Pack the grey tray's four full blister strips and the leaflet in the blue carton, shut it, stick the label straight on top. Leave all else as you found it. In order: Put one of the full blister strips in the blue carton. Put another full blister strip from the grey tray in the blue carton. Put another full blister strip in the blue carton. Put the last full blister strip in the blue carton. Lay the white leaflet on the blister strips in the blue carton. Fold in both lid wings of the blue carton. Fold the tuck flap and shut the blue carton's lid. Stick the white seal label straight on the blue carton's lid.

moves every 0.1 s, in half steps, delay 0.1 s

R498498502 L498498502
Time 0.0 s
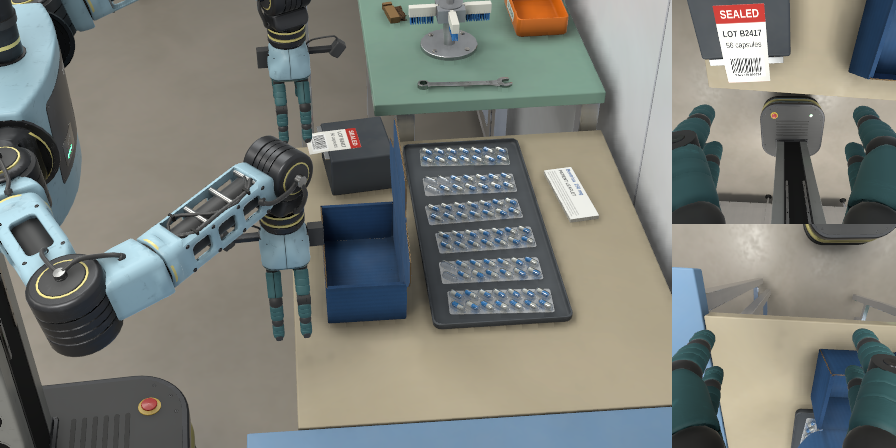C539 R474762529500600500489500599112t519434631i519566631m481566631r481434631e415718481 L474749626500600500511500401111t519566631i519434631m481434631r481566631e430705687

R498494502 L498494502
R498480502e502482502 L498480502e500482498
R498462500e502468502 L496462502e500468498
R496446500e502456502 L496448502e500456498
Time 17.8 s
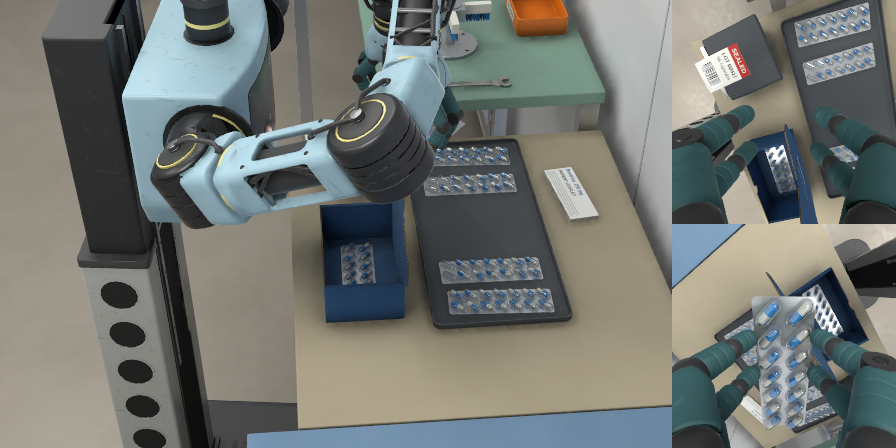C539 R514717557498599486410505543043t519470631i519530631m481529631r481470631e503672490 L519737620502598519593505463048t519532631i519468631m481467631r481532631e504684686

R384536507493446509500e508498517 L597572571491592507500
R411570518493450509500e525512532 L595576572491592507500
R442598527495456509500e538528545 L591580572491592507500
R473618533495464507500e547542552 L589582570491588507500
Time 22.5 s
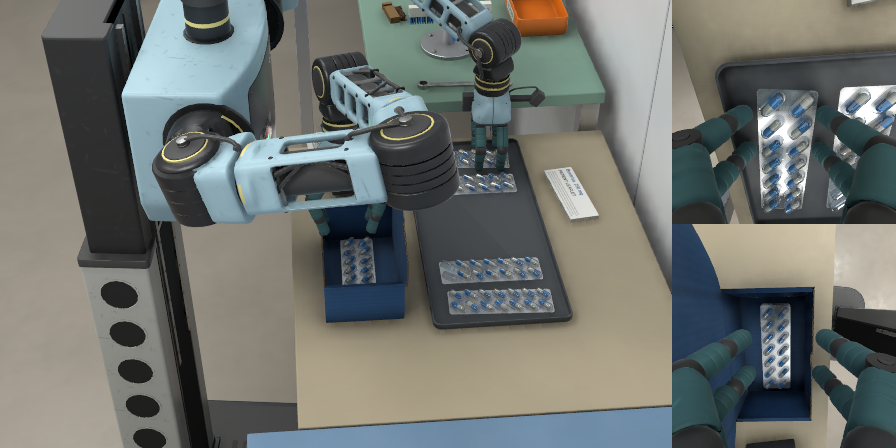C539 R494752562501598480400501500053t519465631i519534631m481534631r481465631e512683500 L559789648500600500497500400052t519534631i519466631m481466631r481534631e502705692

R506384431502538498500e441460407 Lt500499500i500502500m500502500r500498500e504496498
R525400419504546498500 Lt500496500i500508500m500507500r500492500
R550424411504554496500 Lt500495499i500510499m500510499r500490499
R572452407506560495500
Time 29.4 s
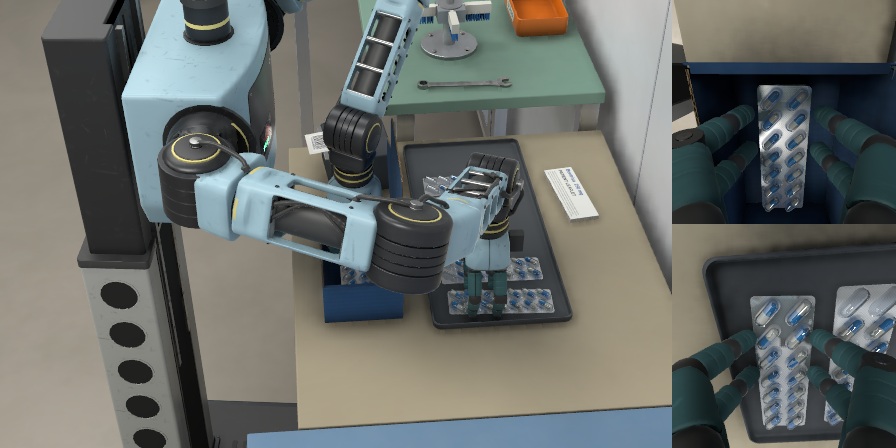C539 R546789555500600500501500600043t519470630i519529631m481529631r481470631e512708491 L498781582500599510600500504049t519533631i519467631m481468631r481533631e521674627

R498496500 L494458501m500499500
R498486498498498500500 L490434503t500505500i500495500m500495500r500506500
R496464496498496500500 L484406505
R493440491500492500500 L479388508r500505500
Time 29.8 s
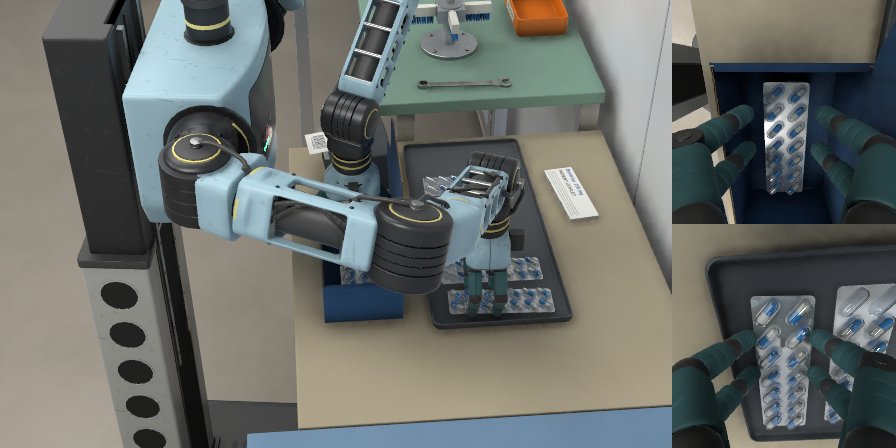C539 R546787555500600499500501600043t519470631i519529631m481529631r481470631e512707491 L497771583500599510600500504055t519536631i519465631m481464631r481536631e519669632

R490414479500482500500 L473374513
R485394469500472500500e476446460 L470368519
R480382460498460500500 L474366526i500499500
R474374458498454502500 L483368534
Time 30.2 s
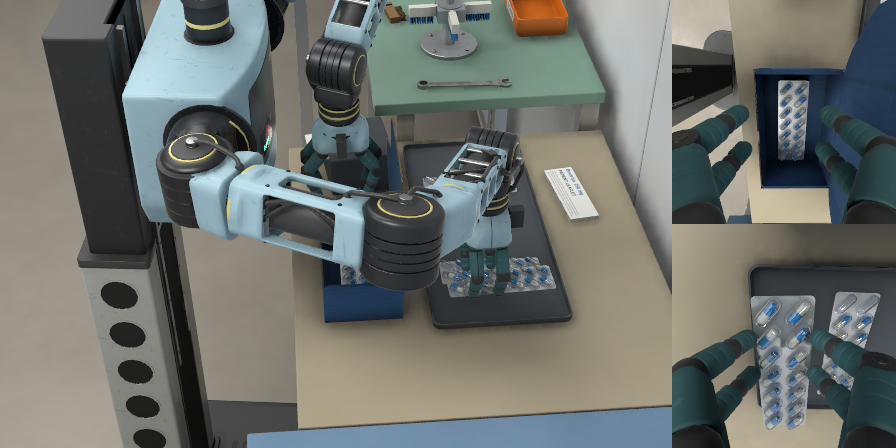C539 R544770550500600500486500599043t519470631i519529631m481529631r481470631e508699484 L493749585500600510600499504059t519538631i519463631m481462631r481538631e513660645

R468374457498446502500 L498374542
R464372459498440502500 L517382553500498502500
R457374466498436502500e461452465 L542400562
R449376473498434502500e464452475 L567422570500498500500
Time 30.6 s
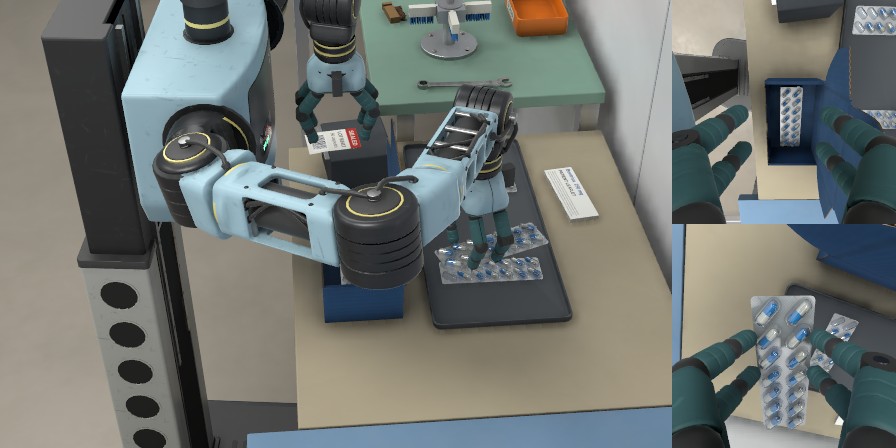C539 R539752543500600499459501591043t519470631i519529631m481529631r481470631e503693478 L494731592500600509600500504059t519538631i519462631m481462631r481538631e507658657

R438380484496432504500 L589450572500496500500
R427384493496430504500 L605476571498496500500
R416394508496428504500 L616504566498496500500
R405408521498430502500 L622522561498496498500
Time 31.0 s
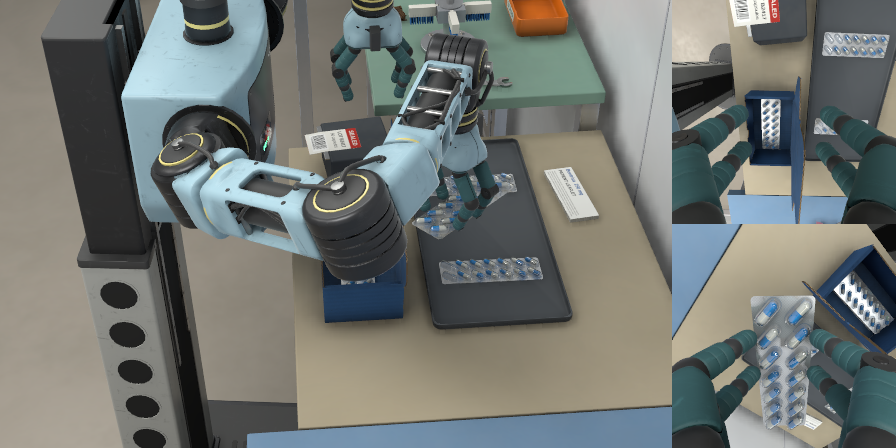C539 R527729541500600498423501564043t519470631i519529631m481529631r481470631e496684473 L511723605498600507600501506059t519538631i519462631m481462631r481538631e503667677

R395428538498432502500e497462514 L623538553e505544530
R390448552498434502500e507462528 L623548547500496496500e510538517
R391476564498438504500e520466540 L620558539498496496500e517534507
R396506570498442504500 L620566535498496496500
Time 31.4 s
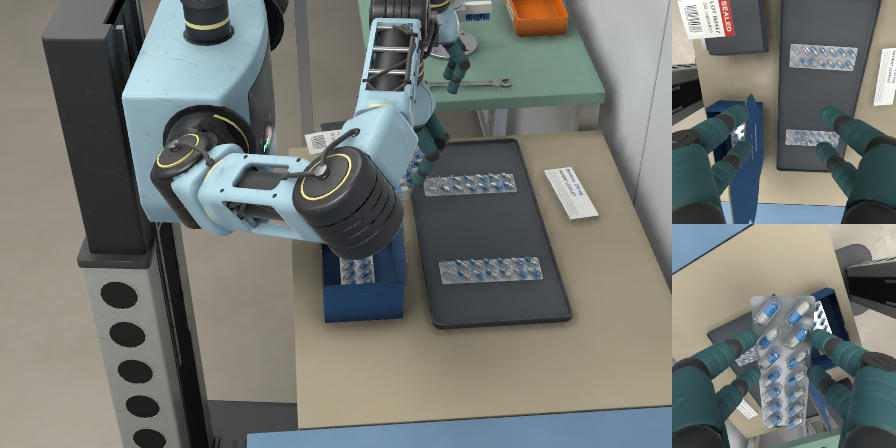C539 R509719548501600497404502530043t519470631i519529631m481529631r481470631e496678476 L532730613498600505600501508059t519538631i519462631m481462631r481538631e504675681

R414542570498450504500 L619572529498496496500
R432572567498456504500 L619576525498496496500
R455600558500466504500e549522556 L616578519498496496500
R472618549502476504500e547536550 L614582516498494496500
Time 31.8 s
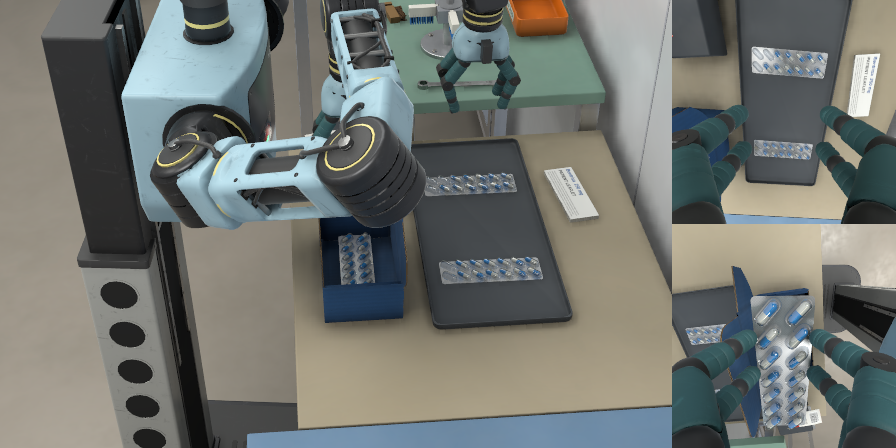C539 R497729560501600495400501503043t519470631i519529631m481529631r481470631e504677487 L553742618498600503599501510059t519538631i519462631m481462631r481538631e510681678

R489628535502486502500e540542541 L612584512498496496500
R498632526 L609586510498496496500
R504630518 L607588510498496496500
R503622514 L605590508498496496500
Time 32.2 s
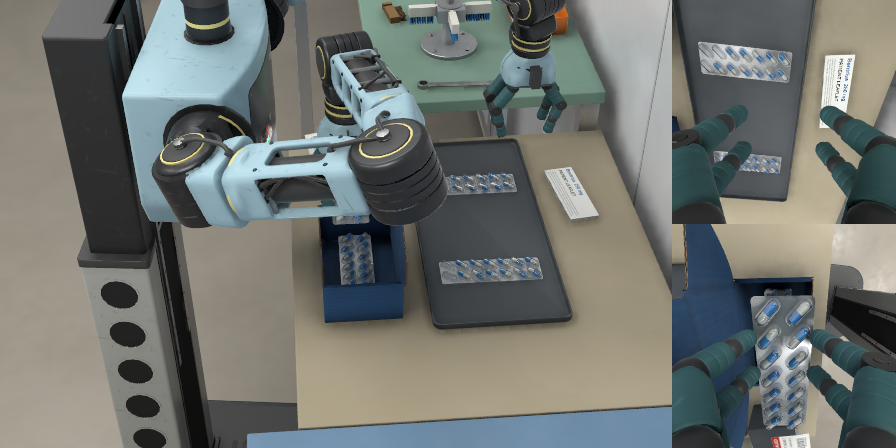C539 R496751565500600495400499497043t519470631i519529631m481529631r481470631e511685494 L572757620498600501599502513059t519538631i519462631m481462631r481538631e518688671

R503598508 L599590507
R500570504 L589586504498498496500
R500540502 L566568502
L544548500
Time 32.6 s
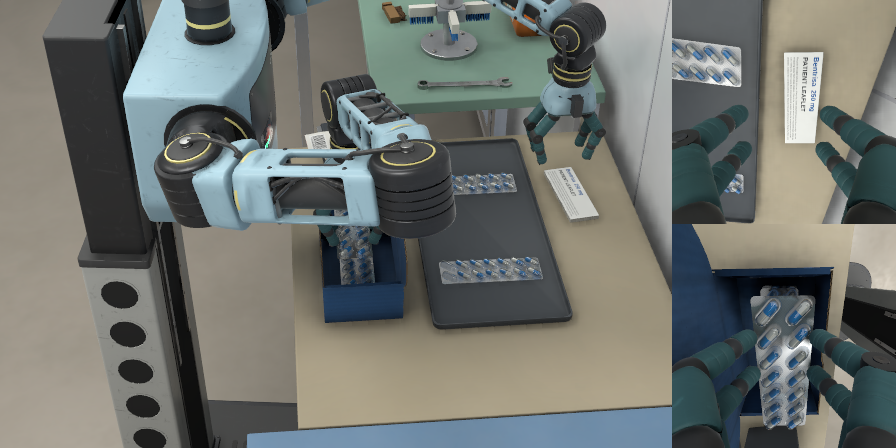C539 R497765566500600496400499497043t519470631i519529631m481529631r481470631e513692496 L588771621498600499599502514059t519538631i519462631m481462631r481538631e525698660

L522526500
hold
hold
hold
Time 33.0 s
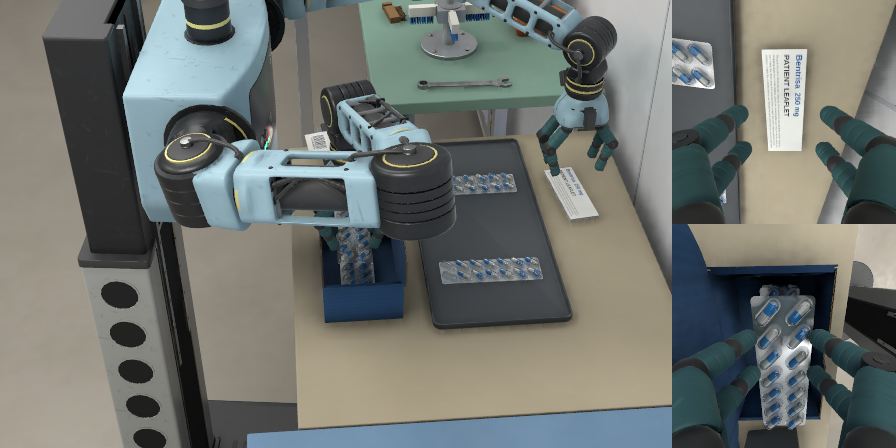C539 R497766566500600496400500497043t519470631i519529631m481529631r481470631e514693496 L591775621499600500599501514059t519538631i519462631m481462631r481538631e526700657

hold
R498510498 L498512500
R500524496 L498526500
R502544496 L498548500500498498500
R503560494 L500562500
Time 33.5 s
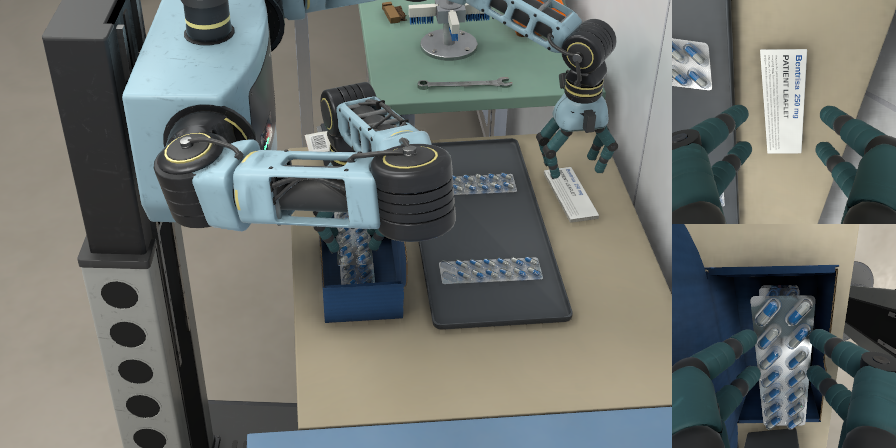C539 R497768566500600496400500497043t519470631i519529631m481529631r481470631e514694497 L591777621500600500599500514059t519538631i519462631m481462631r481538631e526702656

R503564494e505528506 L498564500
R504558496 L498554500
R502540498 L498536500
R500524498i500495499m500495499r500506499 L498524498
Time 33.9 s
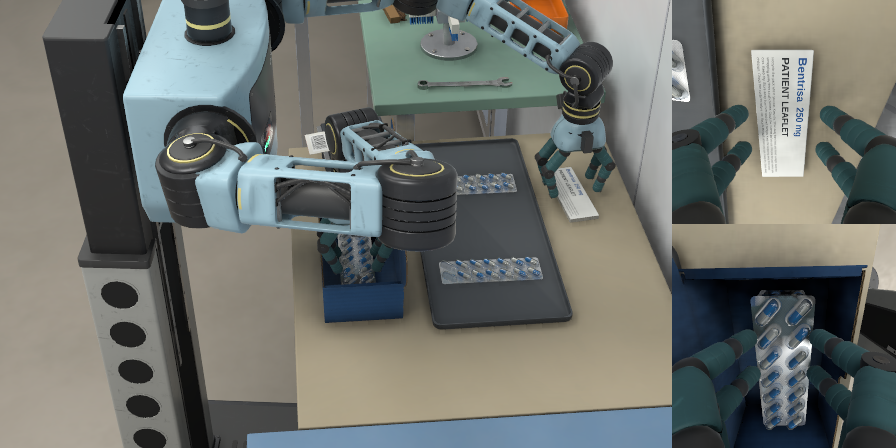C539 R498779565500600496400499497043t519470631i519529631m481529631r481470631e515699498 L591788621500600500599500515059t519538631i519462631m481462631r481538631e526708655

Rt500501500i500498500m500498500r500502500
R498504500t500499500i500501500m500501500r500499500
Rt500497500i500503500m500503500r500497500
R500500500i500502500m500502500 L496504500500498500500
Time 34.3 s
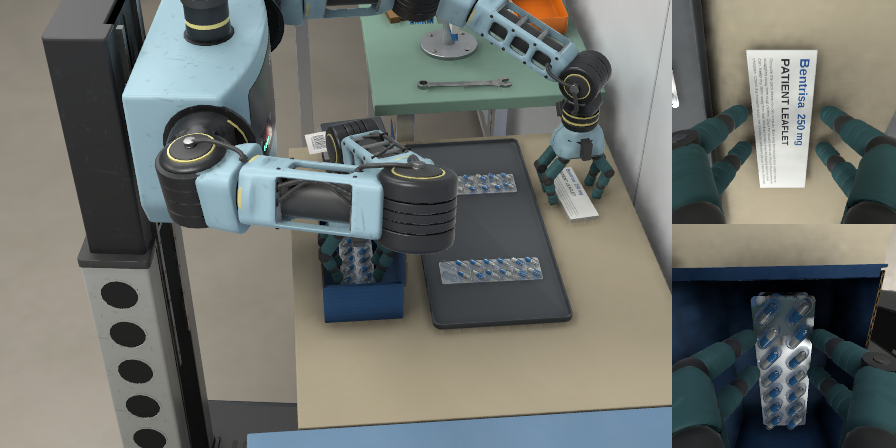C539 R498781565500600496400500497045t519469631i519530631m481530631r481469631e515700498 L591790621500600500599500515059t519538631i519462631m481462631r481538631e526709654

hold
Ri500501500m500501500 Lt500494500i500506500m500506500r500494500
Lt500498500i500502500m500502500r500498500
Ri500501500m500501500 Lt500495499i500508499m500508499r500492499
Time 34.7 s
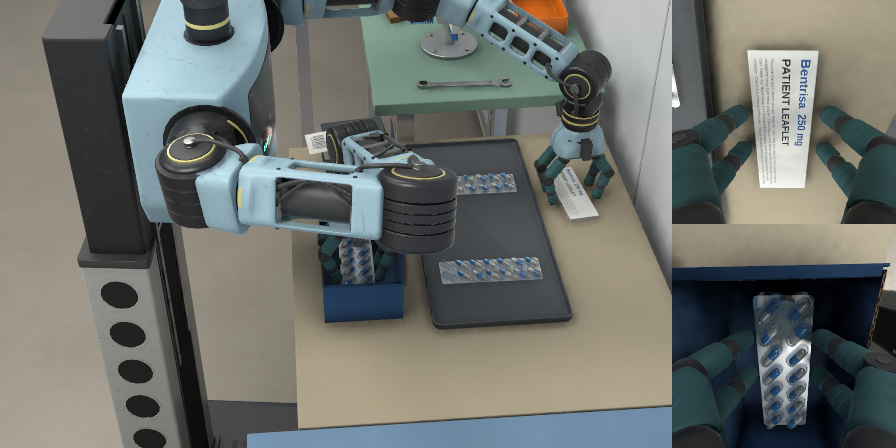C539 R498781565500600496400500497048t519467631i519532631m481532631r481467631e515700498 L591790621500600500599500516058t519537631i519463631m481463631r481538631e526709654

Ri500501500m500501500 Lt500494499i500511499m500510499r500490499
hold
R498494500 L498502500t500494500i500509499m500509499r500491499
R496484500 Li500509499m500508499
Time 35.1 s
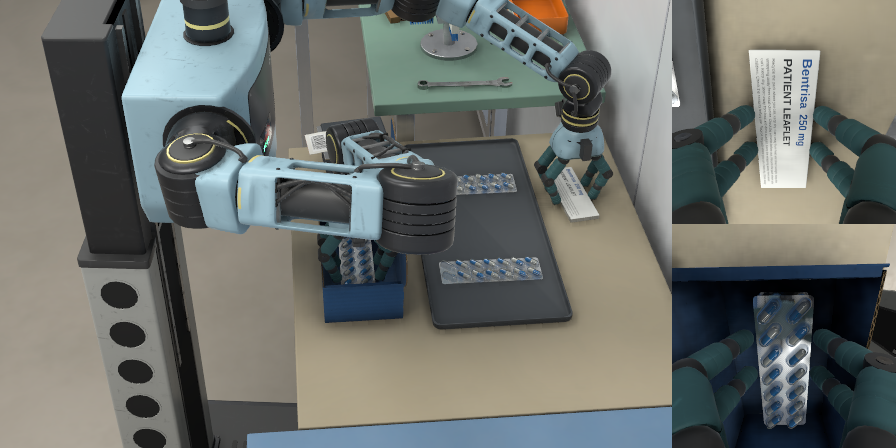C539 R498781565500600496400500497049t519467631i519532631m481532631r481467631e515700498 L591790621500600500599500516047t519532630i519468630m481469631r481532631e526709654

R494462501
R490438501t500506500i500494500m500494500r500506500 L498502500m500508499
R484410503t500512500i500488500m500488500r500512500 L498496500
R480392506t500512500i500488500m500488500 L498484500
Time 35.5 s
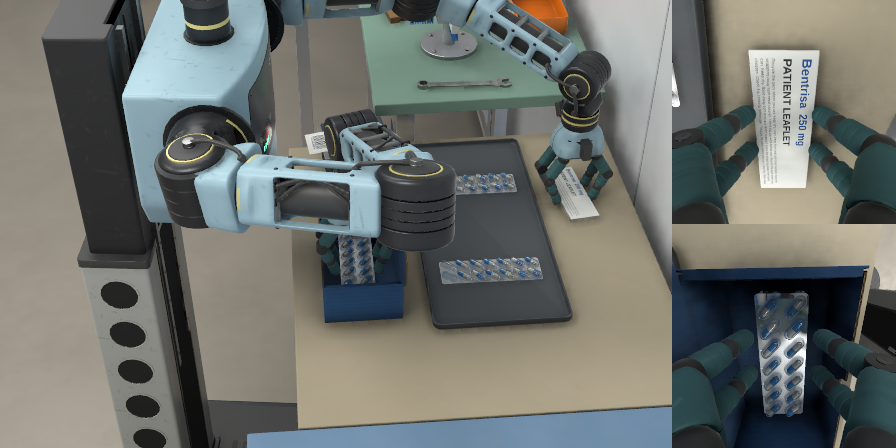C539 R498774565500600496400500497045t519470631i519531631m481530631r481469631e514695496 L591790621500600500599500516046t519531631i519469630m481469631r481531631e526709654

R477378510i500492500m500492500e488440495 L494460499
R475372510500498500500t500503499i500494499m500494499r500506499e484434499 L486434497500502500500
R478368504t500503500i500496500m500496500r500504500e486454499 L471408495e491438533
R483370492i500497499m500497499r500503499e474446478 L457390492500504500500
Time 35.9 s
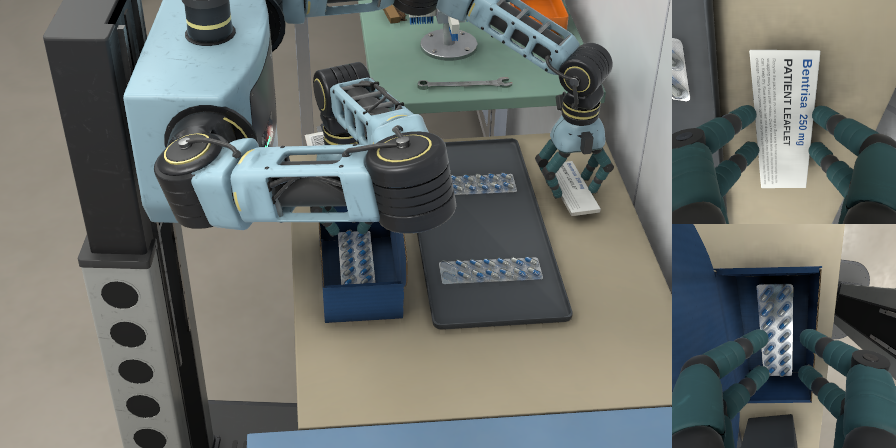C539 R494753567501600496400501496024t519480631i519520631m481520631r481479631e511685496 L590783621500600500599500516045t519531631i519469631m481469631r481531631e526703658

R497376470t500505499i500493498m500493498r500507498e464456455 L440382485500506500500
R509388449t500501500i500498500m500498500r500501500e452464434 L426382483500506500500
R525406423504500502500t500503499i500494499m500494499r500506499e441494409 L414386482500508502500
R537426404508500501500t500500501i500501501m500501501r500499501e430520392 L408390480500508502500
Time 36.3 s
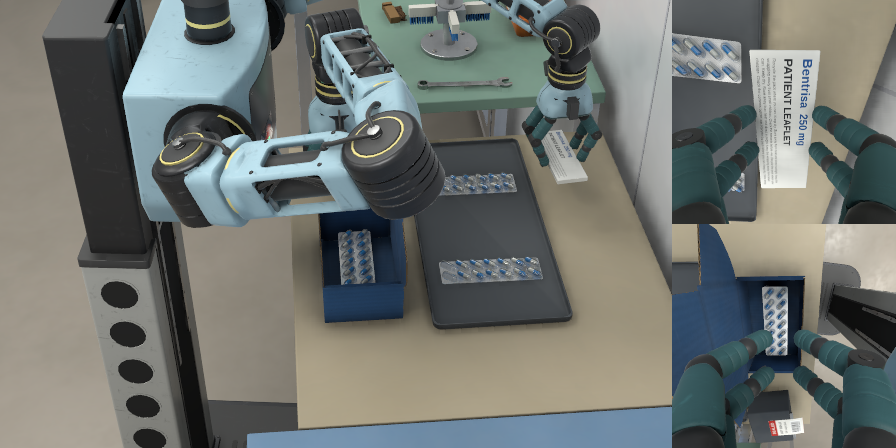C539 R495732562501600497400501496016t519483630i519515630m481515630r481484630e504679486 L580763618502600500599499513045t519531631i519469631m481469631r481531631e520690667

R550452391514500501500t500499501i500503501m500503501r500498501e415544379 L400396479500508502500
R560474384518500500500e401558383 L396402479500508502500
R566498384522500500500 L390408480
R568518385524500500500 L386414480500506504500
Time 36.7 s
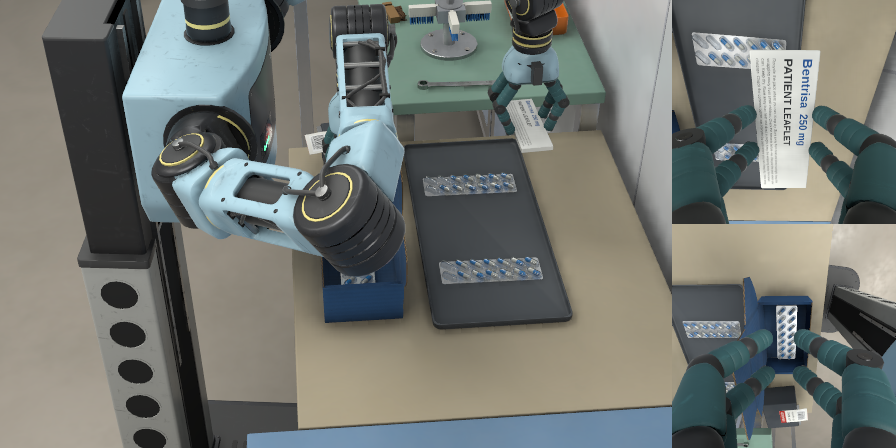C539 R504724544500600506400500496018t519483631i519517631m481517631r481483631e488688465 L564746615502600499600498508045t519531631i519469631m481469631r481531631e513682675

R570538391526502500500 L380420481500506504500
R571554399526502500500 L378426479e464464521
R570568409522500500500 L373432477500504502500
R563572420518500498500 L371438476
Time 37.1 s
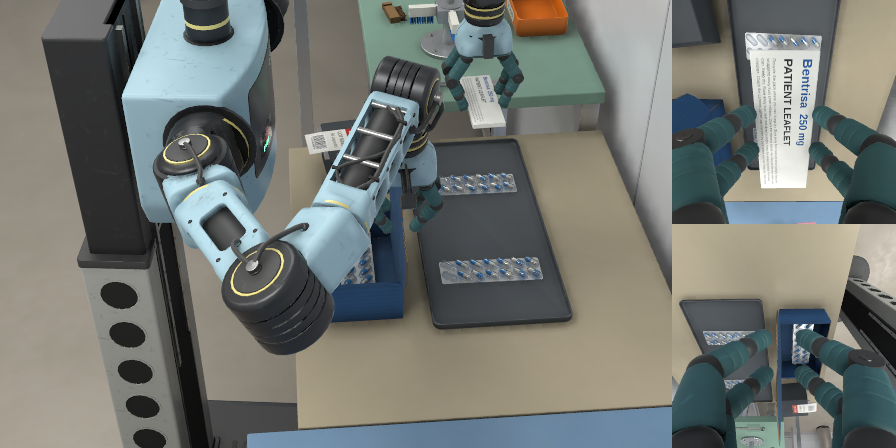C539 R514729529499598521400500496019t519482631i519518631m481518631r481482631e474697456 L546734612502600499600498505045t519531631i519469631m481469631r481531631e508678679

R551562439512500499500 L369446474
R534546459508502499500 L369454472
R520526478 L366464464e485460485
R507512491 L367478456e491454473
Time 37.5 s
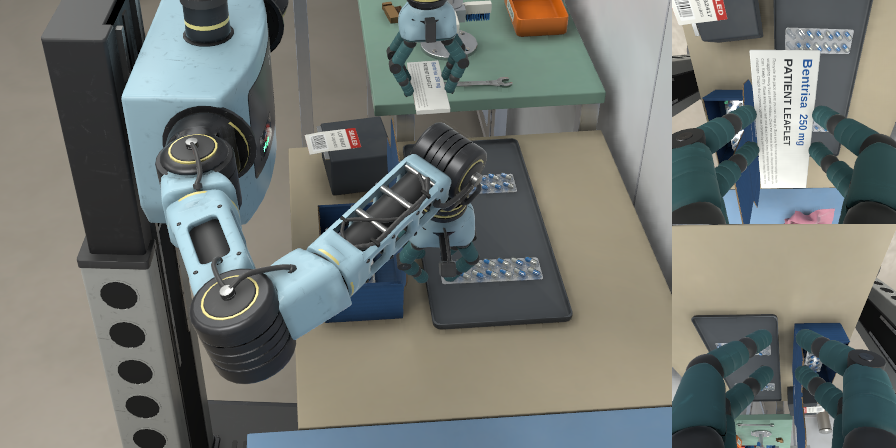C539 R524740517498595531400499496019t519482631i519518631m481518631r481482631e467702453 L522723606502600500600498504045t519531631i519469631m481469631r481531631e502670680

R502504498500500498500 L374498445500500504500e502450454
L386520434e514452434
R498500500 L407546424e528458411
L430570418e536468394
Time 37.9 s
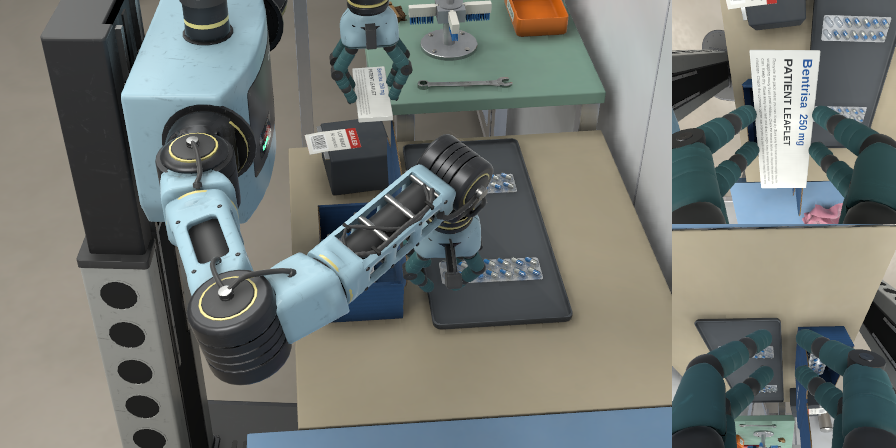C539 R525741516499595531400500496019t519482631i519518631m481518631r481482631e466702453 L502723596502600500600498504045t519531631i519469631m481469631r481531631e503662670

L456592416e544482384
L477606420
L491618426
L500624436
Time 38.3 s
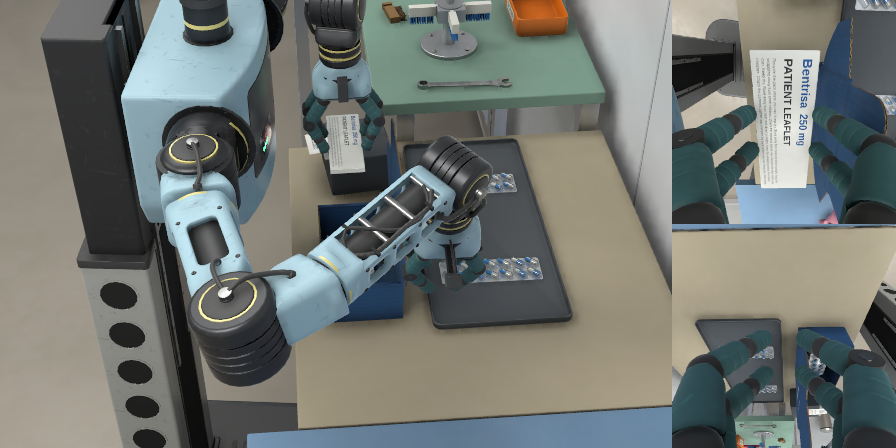C539 R525742516499595531400500496019t519482631i519518631m481518631r481482631e466702453 L495737583501600501600499504045t519531631i519469631m481469631r481531631e509659654

L503626449
L505620463
L504598478
L503572488
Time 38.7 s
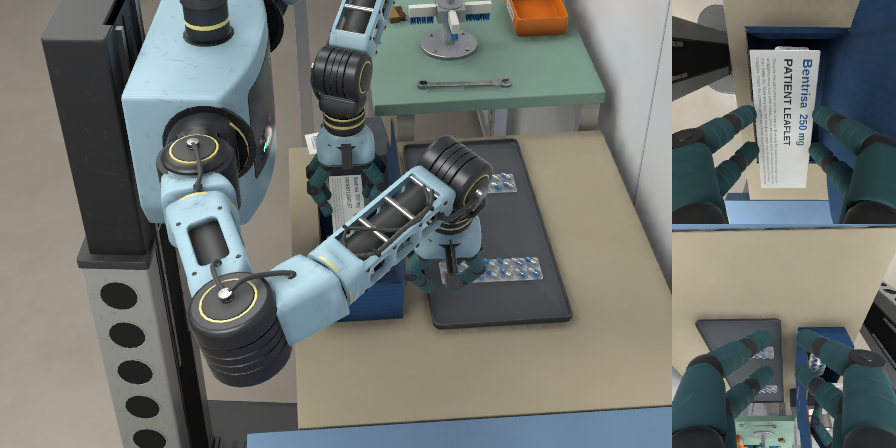C539 R525742516499595531400500496019t519482631i519518631m481518631r481482631e466702453 L496760573500600501600500504045t519531631i519469631m481469631r481531631e517666633

L501540494
hold
L498504500
hold
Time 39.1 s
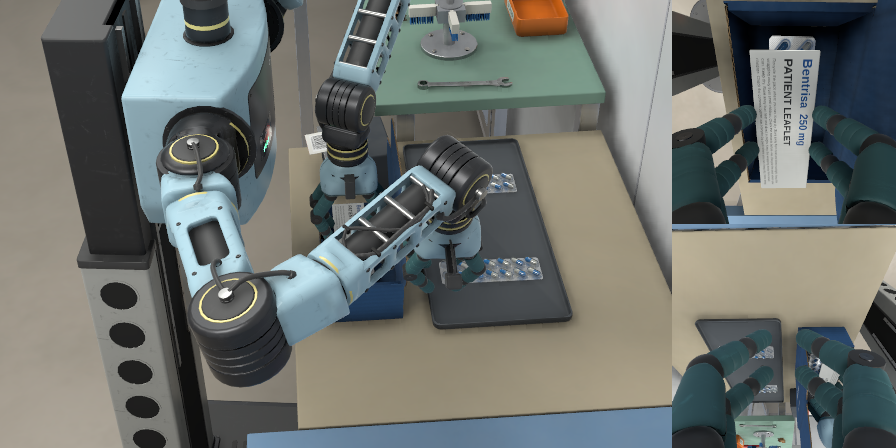C539 R525741516499595531400500496019t519482631i519518631m481518631r481482631e466702453 L496767572500600500600500504045t519531631i519469631m481469631r481531631e518668630

hold
hold
hold
R498498504
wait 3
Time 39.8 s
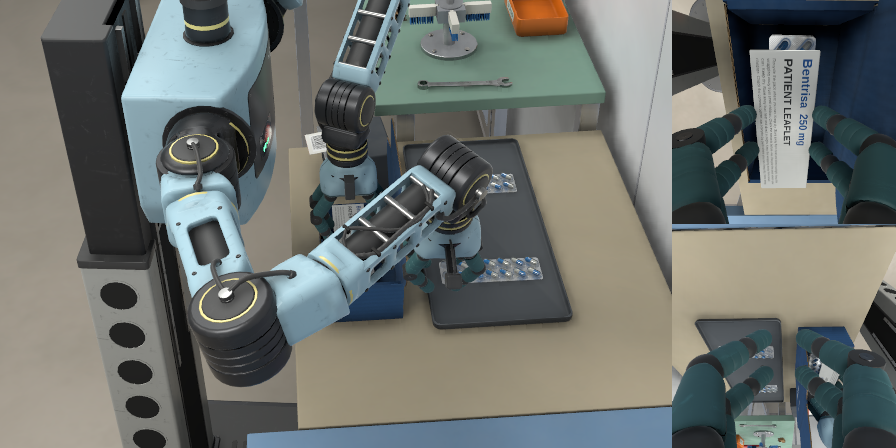C539 R525741516499595531400500496019t519482631i519518631m481518631r481482631e467702453 L496767572500600500600500504045t519531631i519469631m481469631r481531631e518668630

L500508504
L500520504
L505538506500502500500
L507550507
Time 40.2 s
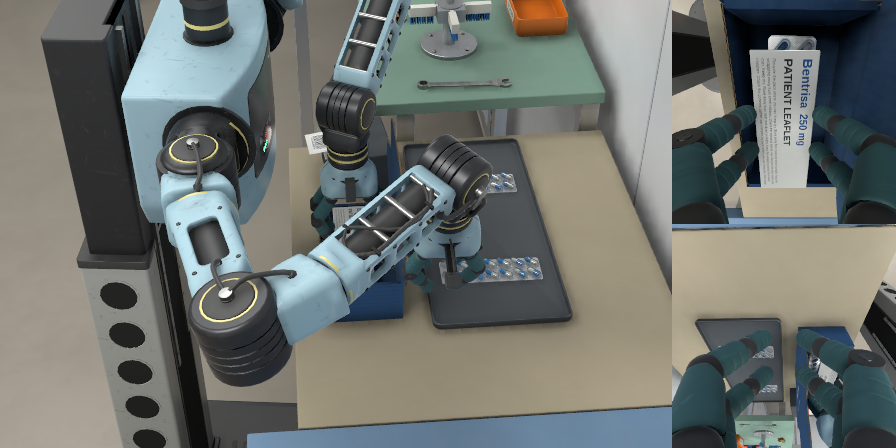C539 R525741516499595531400500496019t519482631i519518631m481518631r481482631e467702453 L497770572500600500600500504045t519531631i519469631m481469631r481531631e518669629

L507552507
L505548508
L504534504
R498498504 L502522504t500496499i500505499m500505499r500494499
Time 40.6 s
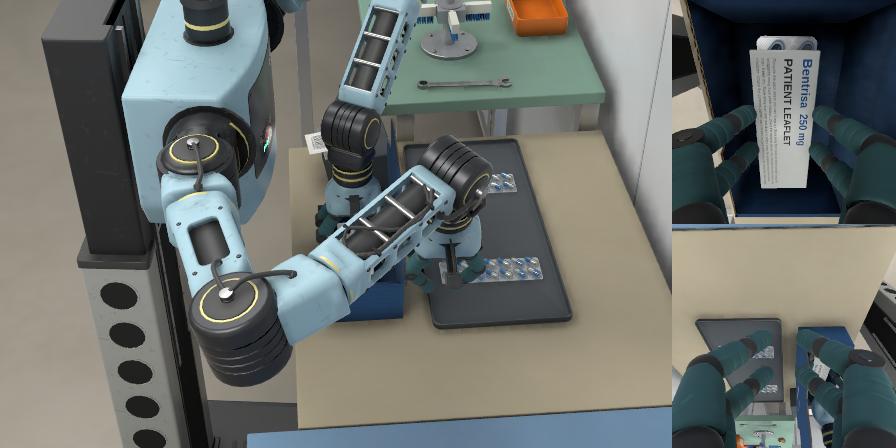C539 R525741516499595531400500496019t519482631i519518631m481518631r481482631e467702453 L498779573500600500600500503045t519531631i519469631m481469631r481531631e520673625

Lt500499500i500502500m500502500r500498500
Lt500501500i500499500m500499500r500501500
L498500502t500504500i500497500m500497500r500503500
Li500497500m500497500r500503500
hold
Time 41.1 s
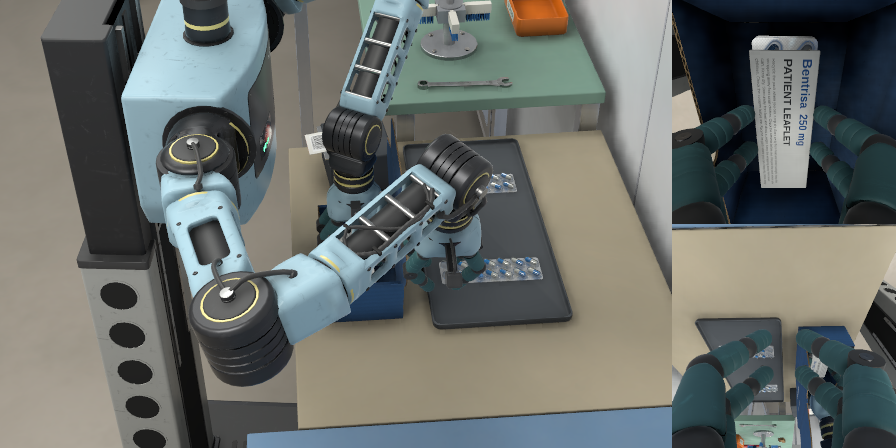C539 R525741517499595531400500496019t519482631i519518631m481518631r481482631e467702453 L498780573500600500600500503049t519533631i519468631m481468631r481533631e520673625

hold
Lm500499500
L498498502
L496494502
L496484502
L492464503i500499500r500501500
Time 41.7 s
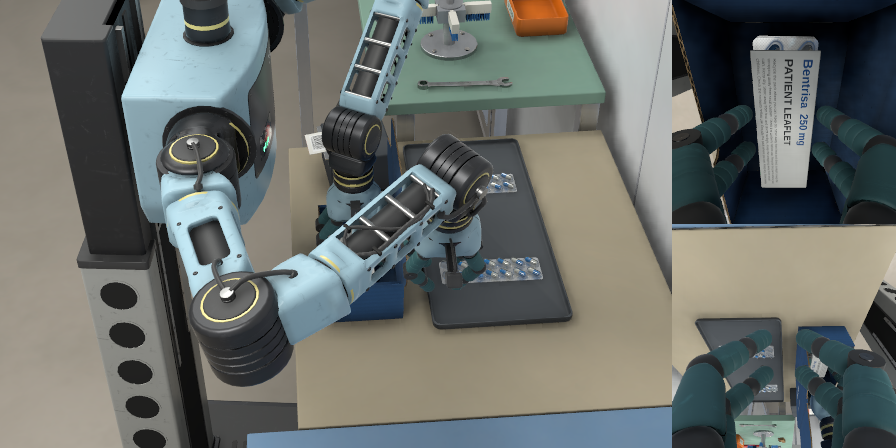C539 R525741517499595531400500496019t519482631i519518631m481518631r481482631e467702453 L498779573500600500600500503053t519535631i519466631m481466631r481534631e520673625

L491442507t500494500i500506500m500506500r500494500
L486420517t500488500i500512500m500512500r500488500
L483406532t500488500r500488500
L480402546500500502500t500488500i500512500m500512500r500488500
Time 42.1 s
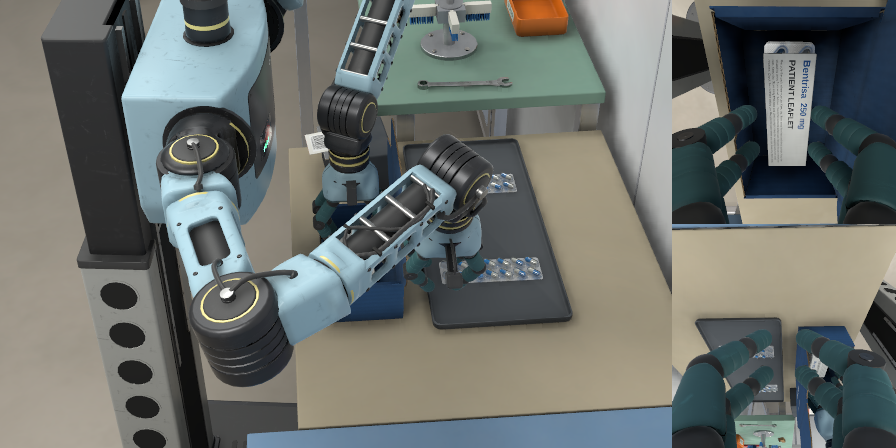C539 R525741516499595531400500496019t519482631i519518631m481518631r481482631e467702453 L496767575501600500600499503035t519526631i519474631m481474631r481526631e518667633

L481406554t500498500i500503500m500503500r500496500
L484424550t500495499i500508498m500508498r500492498
L489446537t500499500i500501500m500501500r500499500
L494472523t500496500i500506499m500506499r500494499
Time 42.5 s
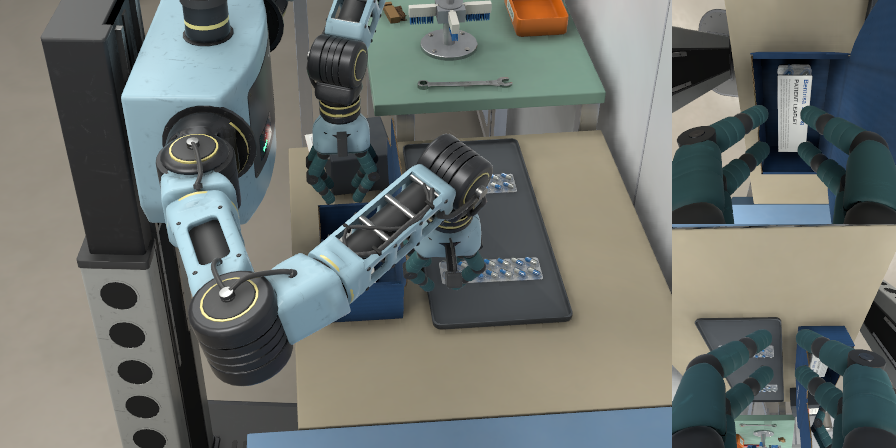C539 R525741517499595531400500496019t519482631i519518631m481518631r481482631e467702453 L494753583500600499600500503022t519520630i519481630m481481630r481519630e513662647

L497488510t500498501i500501501m500501501r500499501
Lt500498500i500503500m500503500r500496500
Lt500501500i500498501m500498501r500501501
Lt500501500i500499500m500499500
hold
